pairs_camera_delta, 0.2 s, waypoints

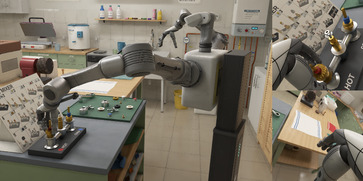R 228 -323 1905, -1 96 28, -86 -16 49, 104, tips 9 -10 133, 25 112 135, 7 113 135, -11 113 131. L -368 169 1137, -1 96 28, 70 20 -68, 45, tips 14 -20 134, 26 -81 135, 6 -82 135, -11 -44 71. Base. Camera 1464, 2 -96 -28

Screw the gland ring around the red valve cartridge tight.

R: position x=+0 y=+0 z=+0 rotation rx=+0.0 ry=+0.0 rz=+0.1 | L: position x=+0 y=-1 z=+2 rotation rx=+0.4 ry=-15.5 rz=-3.9 grip=+1 thumb thumb_x=+0 thumb_y=+0 thumb_z=+0 index index_x=+0 index_y=+0 index_z=+0 middle middle_x=+0 middle_y=+0 middle_z=+0 ring ring_x=+0 ring_y=+0 ring_z=+0 | base forward=+0 left=+0 turn_left=+0.0
